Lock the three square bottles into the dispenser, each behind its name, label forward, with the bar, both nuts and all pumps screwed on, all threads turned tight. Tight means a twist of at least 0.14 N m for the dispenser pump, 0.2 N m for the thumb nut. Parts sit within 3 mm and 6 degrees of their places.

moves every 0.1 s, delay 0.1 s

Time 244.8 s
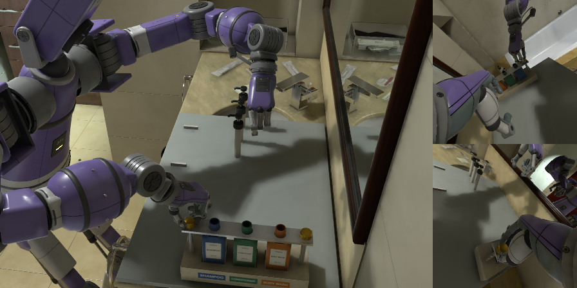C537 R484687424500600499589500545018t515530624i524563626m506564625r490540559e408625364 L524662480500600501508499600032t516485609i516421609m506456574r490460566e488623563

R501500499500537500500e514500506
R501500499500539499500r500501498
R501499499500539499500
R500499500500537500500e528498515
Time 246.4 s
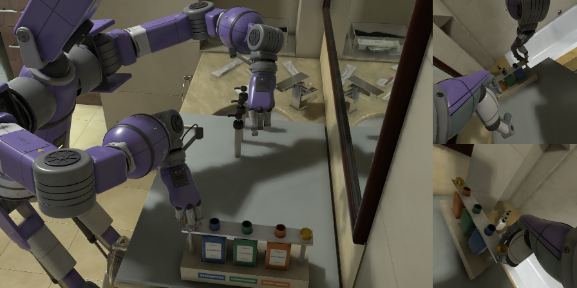C537 R484687424500600499538499407019t515529624i524562626m506563625r490542556e438622385 L524662480500600501508499600032t516485609i516421609m506456574r490460566e488623563

R500497500500491500500t500499500i500501500m500501500r500499500e495484498
R500498500500481500500t500499500i500501500r500499500
R499500500500466501500t500498500i500502500m500502500
R499500500500454501500t500498500i500502500m500503500
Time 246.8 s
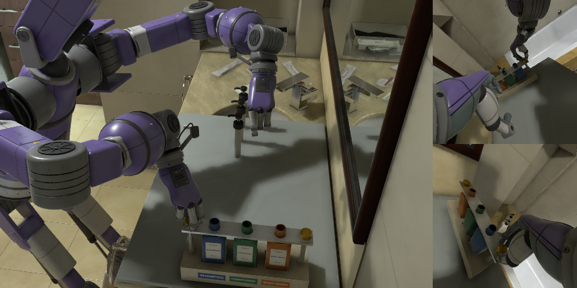C537 R484686424500600499555499416022t515527624i524563626m506564625r490542556e433617381 L524662480500600501508499600032t516485609i516421609m506456574r490460566e488623563

R499501499500448500500t500495500i500507500m500506500r500500502
R499500500501448500500i500508500m500506500r500499505
R500500500501447500500r500499505e457503474
R500500500501448500500t500499500i500502499r500499506
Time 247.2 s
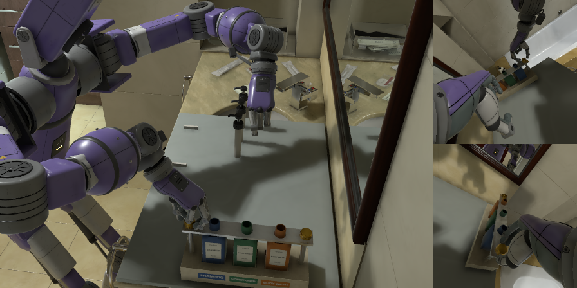C537 R484686424500600499597500476033t515523624i524570626m506570625r490541559e416619369 L524662480500600501508499600032t516485609i516421609m506456574r490460566e488623563

R500500500501452500500r500499505
R500501500501458500500r500499504e484496494 Le501500500
R500500499501462500500r500500503
R501499499501464500500
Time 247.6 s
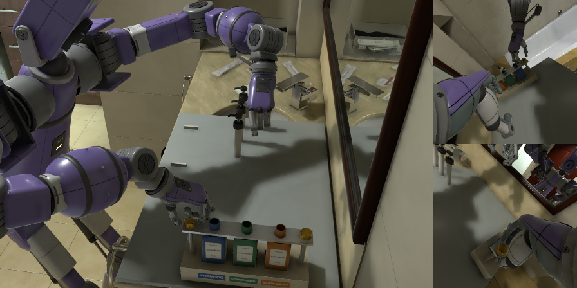C537 R484686424500600499591501541034t515522624i524571625m506571625r490540565e408617366 L524662480500600501508499600032t516485609i516421609m506456574r490460566e488623563

R501499500501464500500e502517498
R501500501500463500500e507534498
R500501500500458500500e514539502
R500501500500452500500
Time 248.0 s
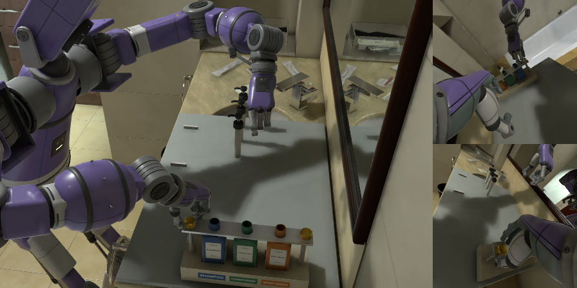C537 R484686424500600499557501582034t515522624i524571625m506571625r490540566e412629366 L524662480500600501508499600032t516485609i516421609m506456574r490460566e488623563

R500500500500448500500
R501500501500452500500e535507520
R501500501500471501500
R500500500
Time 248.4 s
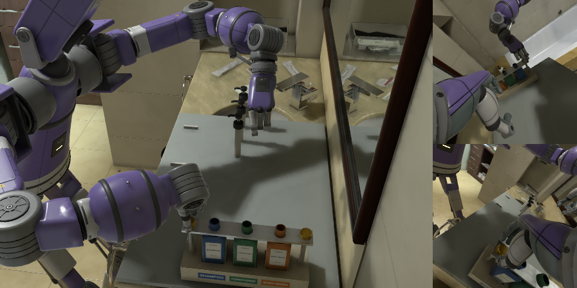C537 R484686424501600500491500600034t515522624i524571625m506571625r490540566e424633372 L524661480500600501508499600032t516485609i516421609m506456574r490460566e488623563

hold
hold
R500502500t500503500i500498500m500497500
R500503500500500499500t500505500i500496500m500496500
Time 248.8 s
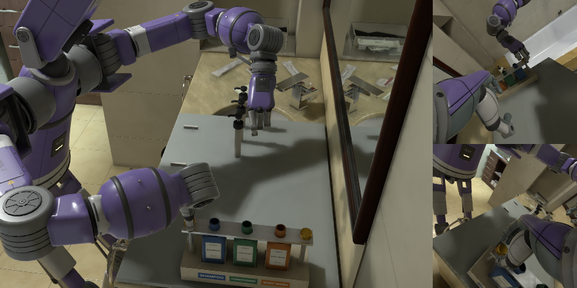C537 R484686424500600500488500599034t515522624i524571625m506571625r490540566e424633372 L524662480500600501508499600032t516485609i516421609m506456574r490460566e488623563

Rm500496500
Rt500504500i500496500m500496500
Rt500504500i500496500m500496500
R501500500500501500500t500504500m500496500
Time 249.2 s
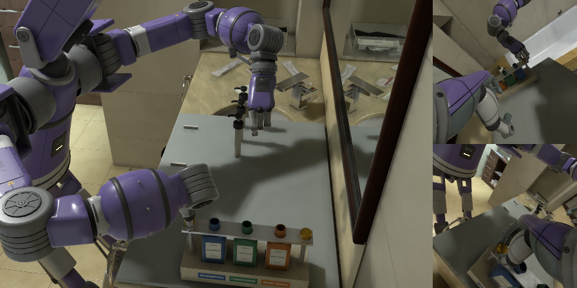C537 R484686424501600500488500599024t515527624i524566625m506566625r490540566e424634372 L524662480500600501508499600032t516485609i516421609m506456574r490460566e488623563

R500500500500506500500t500499500i500496500m500496500
R500500500500513500500i500496500m500501500
R500500500500523500500t500505499i499500500m500499500
R500500500500533500500t500511497i499498499m500496498r500500498
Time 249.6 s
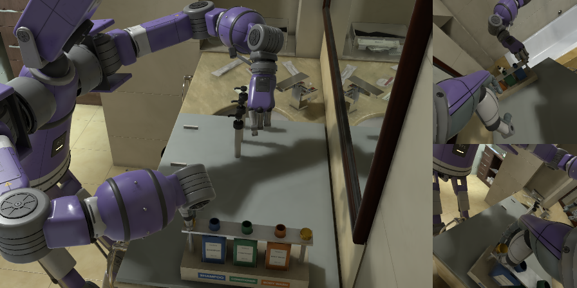C537 R484686424501600500501500600022t515527625i524563625m507565625r490540566e420633370 L524662480500600501508499600032t516485609i516421609m506456574r490460566e488623563

R500500500501537500500t501514497i499496499m499494498r500500497e475489487
R500500500501538500500t502513496i499494498m499494497
R500500500500537500500t502512497i499494498r500500497
R500500500500537499500t502512497i499493498m500493498r500500497
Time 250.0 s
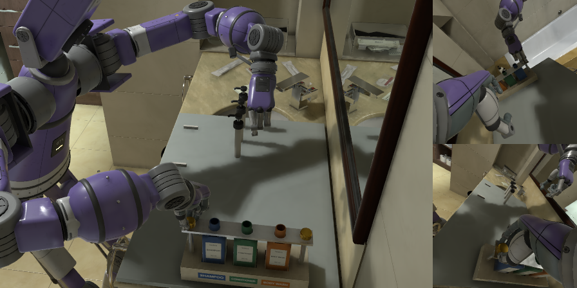C537 R484687424500600499552501585018t515530624i524564625m506564625r490540563e410628365 L524661480500600501508499600032t516485609i516421609m506456574r490460566e488623563

R500499500500537499500
R500499500501537500500r500500497
R500500500501537500500
R500500500500538500500r500501497e506497502
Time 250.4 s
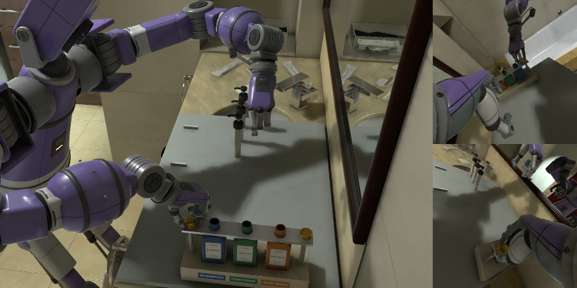C537 R484687424500600499589500546018t515530624i524563625m506564625r490540560e408625364 L524662480500600501508499600032t516485609i516421609m506456574r490460566e488623563

R501500500500539500500
R501499500500538499500
R501499500500539499500r500501498e525500512
R501500500500538500500
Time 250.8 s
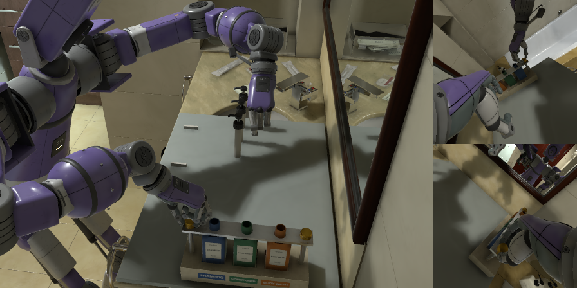C537 R484687424501600500600499492019t515530624i524563625m506563625r490541557e415625368 L524662480500600501508499600032t516485609i516421609m506456574r490460566e488622563

R501500500500538500500
R500499500500538500500e532498521
R500499500500538500500
R500500499500538500500
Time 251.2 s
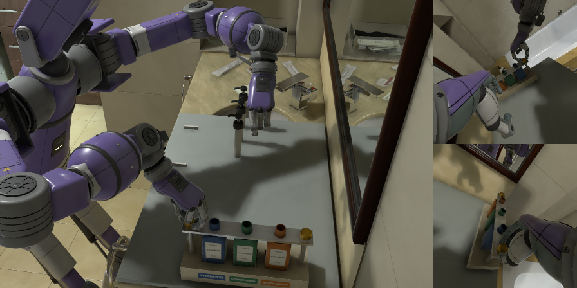C537 R484686424501600500581500441019t514529624i524563625m506564625r490542556e428625376 L524662480500600501508499600032t516485609i516421609m506456574r490460566e488622563

R500500500500538500500i499496499r499501500e528497525
R500500500500535501500t504511498m500495498e525485526
R500499500499522501500t506509498i499497499m500496498
R500499500499509500500t507510498i498496499
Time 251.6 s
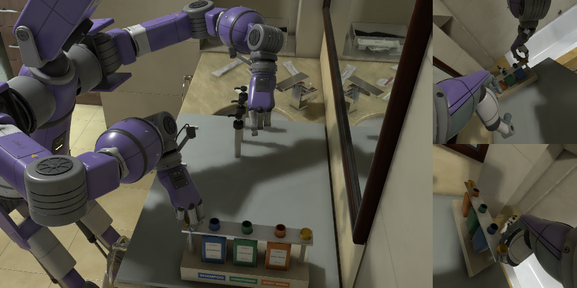C537 R484687424500600500542500409018t511529624i524563625m506563625r489543556e437622385 L524662480500600501508499600032t516485609i516421609m506456574r490460566e488622563

Rt508512497m500495498
Rt508513497i499494498m499494498
Rt506510497i499495498m500496498
Rt502503499i500498499m500499499e500494501
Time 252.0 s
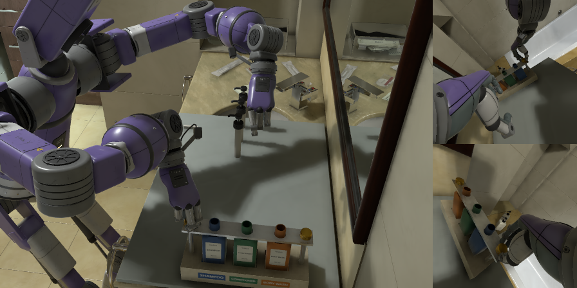C537 R484686424501600499538499408018t512530624i524563625m506563625r489543556e437622385 L524661480500600501508499600032t516485609i516421609m506456574r490460566e488622563

R501499500500499500500t500499500i500501500m500501500e500490502
R501499500500492500500t500499500i500501500m500502500e496485499
R501499500500483500500t500498500i500502500m500502500
R500499500500469500500t500498500i500503500m500503500
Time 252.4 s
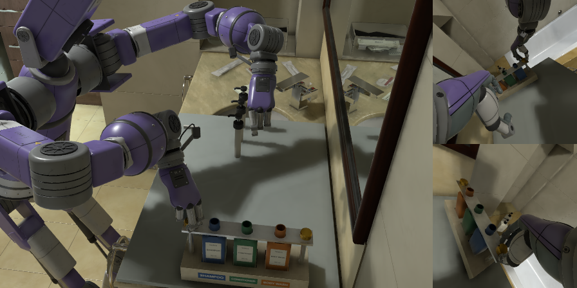C537 R484686424501600499549499413023t511527624i524565625m506565625r489543556e436617384 L524661480500600501508499600032t516485609i516421609m506456574r490460566e488623563

R499500500500458501500t501495500i500506500m500506500r500499502
R499500499500453501500t502495500r500499505
R500500500501452500500t503496500i500504500m500504500r501497507
R500500500501451500500t502499500r501498507
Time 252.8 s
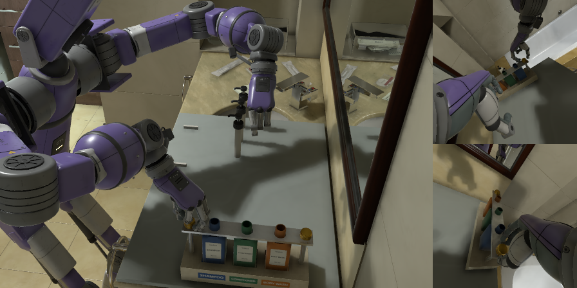C537 R484686424500600499592500461033t513522624i524571625m506570625r489542560e422618373 L524662480500600501508499600032t516485609i516421609m506456574r490460566e488623563

R499500500500454500500e465501481
R500500499500471499500t501500500r500500503
hold
R500501500t501500500
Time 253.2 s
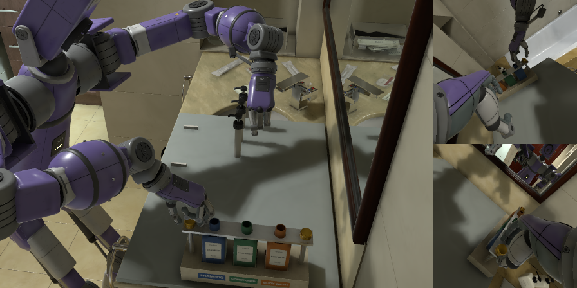C537 R484686424501600499600499503034t515522624i524571625m506571625r490540565e412618367 L524662480500600501508499600032t516485609i516421609m506456574r490460566e488622563

hold
Rt500503500i500498500m500498500
R499501500501500501500t500505500i500496500m500496500
R499502501m500496500
R500502501t500504500i500496500m500496500
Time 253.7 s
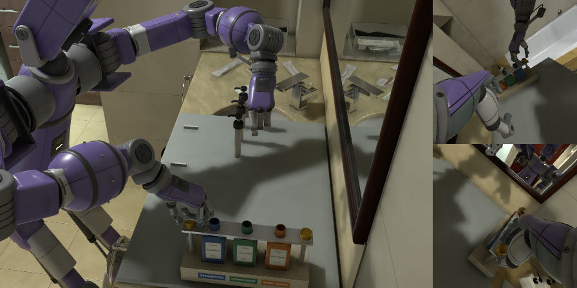C537 R484686424500600500600500503028t515525624i524569625m506568625r490540566e412619367 L524662480500600501508499600032t516485609i516421609m506456574r490460566e488622563

Rt500504500i500496500m500496500
Rt500504500i500496500m500496500
R500500500501501500500t500499500i500496500m500496500
R500500500501507500500i500496500m500501500
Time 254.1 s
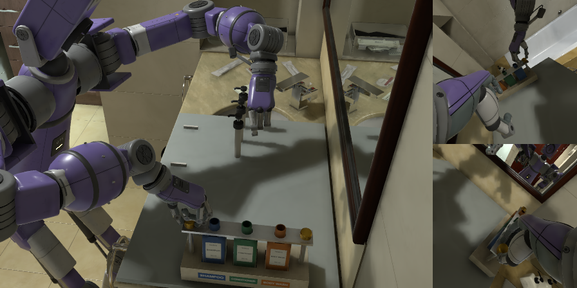C537 R484687425500600500600500503021t515528625i524564625m506565625r490540566e412619367 L524662480500600501508499600032t516485609i516421609m506456574r490460566e488622563

R500500500500513500500i500495500m500501500
R500500500499516500500t501512497i499496499m500495498r500500499
R500500500500516500500t502521494i498492497m500490496r500500497
R499500500500516500500t501515497i498495498m500493498e513497507
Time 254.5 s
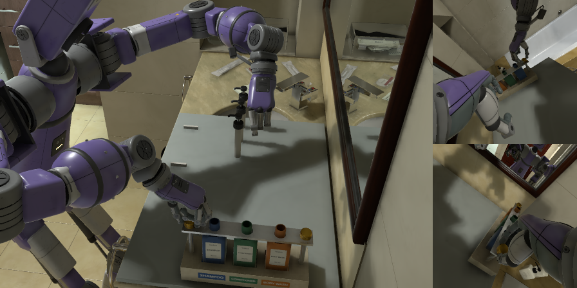C537 R484687425500600501599500485019t515529624i524562626m506564625r490540565e416619369 L524662480500600501508499600032t516485609i516421609m506456574r490460566e488622563

R500500500500516500500t502516496i498493498m499492497r500500497
R500500499499516500500t503518494i498492497m499490496r500500497
R500500499500517501500t505521493i498490496m499488495
R500500499500517501500t506523492i498489496m500487495r500500497
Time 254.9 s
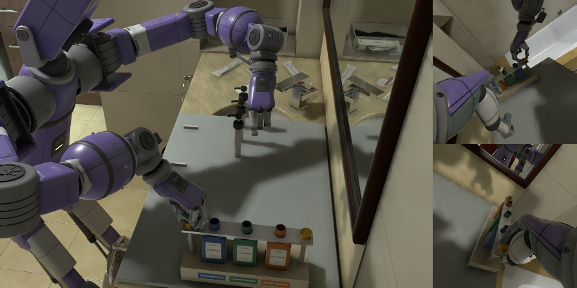C537 R484687425500600501593500462017t512531624i524562625m506564625r490540561e422619372 L524662480500600501508499600032t516485609i516421609m506456574r490460566e488622563

R500500498500517500500t507525491i498488496m500485494r500501497e514497510
R500499498499517500500t508527489i497488495m500485493
R500499499499517500500r500501498
R500499499500516500500r500501498
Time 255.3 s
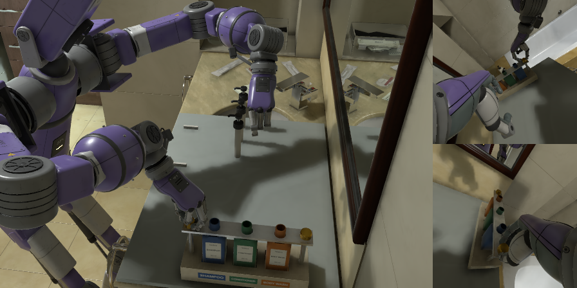C537 R484687425500600501581501441016t512531624i524561625m507564625r490541558e428618377 L524662480500600501508499600032t516485609i516421609m506456574r490460566e488623563

R499499498500517500500
R499499498500517501500
R499499498499517501500t511527490m498484493r500501499
R499499498499517501500e511498510
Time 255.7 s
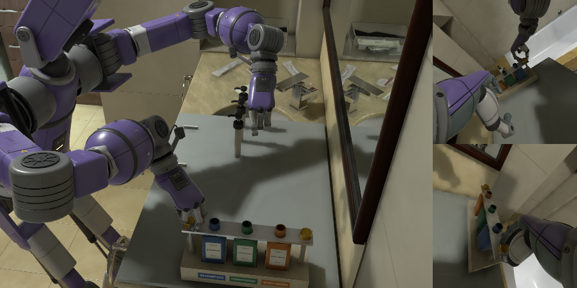C537 R485687425500600501565501424016t510531623i524561624m507565625r490542556e433620381 L524662480500600501508499600032t516485609i516421609m506456574r490460566e488623563

R498499498500518500500
R499499499500517500500t512527489i498487496
R499499499500516500500
R499499499499510500500
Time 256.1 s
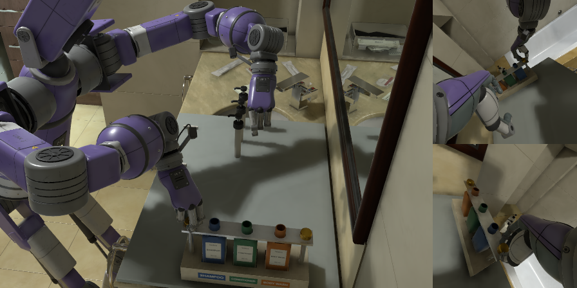C537 R484687425500600501545501410016t510531623i524562625m505563625r490543555e437620384 L524662480500600501508499600032t516485609i516421609m506456574r490460566e488623563

Rt514527489
R501499500500501500500i496486494m501488494
hold
R501499500500502500500
